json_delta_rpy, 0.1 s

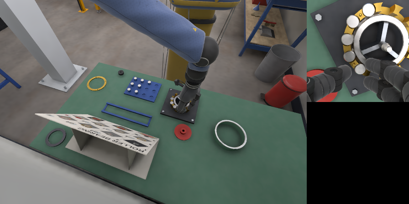R 636 -54 68, 1 1 -100, -78 63 0, 20, tips 0 -22 177, 15 21 178, -15 20 178. Base. Camera 1048 -172 707, -56 -6 -83, -11 99 0

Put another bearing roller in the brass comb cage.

{"arm": {"position": {"x": -0.7, "y": -0.5, "z": 11.8}}}
